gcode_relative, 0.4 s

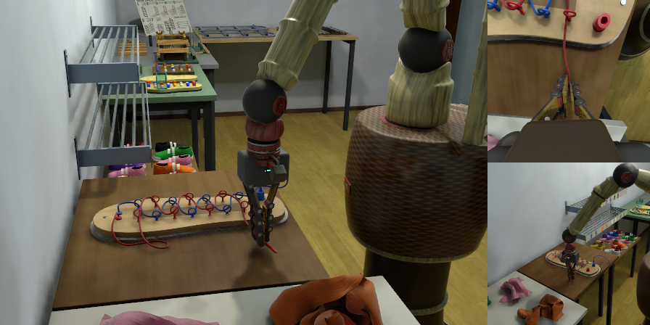R 475 359 35, 0 0 -100, -96 -28 0, 2. Camera 576 1277 556, -6 -93 -37, -100 7 1

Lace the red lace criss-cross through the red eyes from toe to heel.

G91 G1 X1.8 Y-1.5 Z9.9 A0.2 B0.1 C25.3 S0.0
